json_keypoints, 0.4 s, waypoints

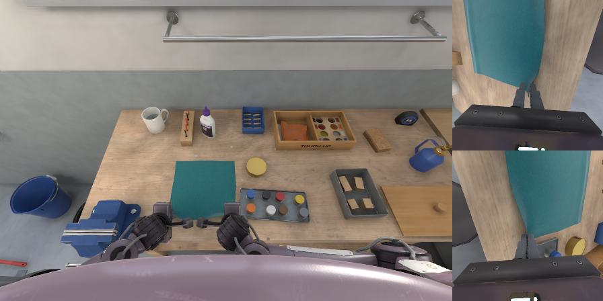R 334 -17 24, 47 0 -88, 88 0 47, 2. L 334 193 24, 47 0 -88, -88 0 -47, 10. Base. Head 0 56. Camera 124 1 739, 56 0 -83, 0 -100 0
{"right": {"points": [277.0, -17.3, 130.1, 324.3, -17.2, 19.3, 343.4, -17.3, 29.6]}, "left": {"points": [277.1, 192.9, 129.4, 320.8, 192.9, 16.6, 347.2, 192.8, 30.8]}, "base": [0.0, 0.0, 0.000], "head": [-0.001, 0.978]}

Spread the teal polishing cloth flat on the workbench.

{"right": {"points": [295.2, -16.8, 148.9, 304.6, -16.8, 26.1, 357.8, -17.0, 42.8]}, "left": {"points": [295.7, 192.2, 148.1, 304.1, 191.9, 24.9, 359.3, 191.8, 42.3]}}
